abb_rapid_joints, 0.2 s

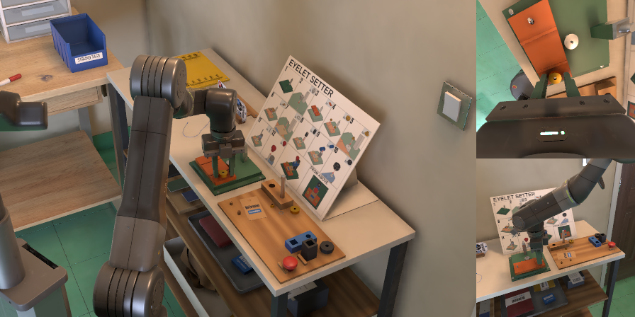R joints -27 46 73 0 61 156, 595 194 49, 0 0 -100, 77 -63 0, 33. Torso joints 425. Base. Camera -492 -709 1136, 63 50 -59, 62 -79 0
MoveAbsJ [-26.6,45.8,73.2,-0.2,61.1,156.0], vmax, fine, tool0;
g_MoveTo 33.2;
Set_torso [424.9];
Set_base [0.0,0.0,0.0];

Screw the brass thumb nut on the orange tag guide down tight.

MoveAbsJ [-26.5,45.6,73.5,0.0,60.5,132.7], vmax, fine, tool0;
Set_base [-0.1,0.0,0.0];
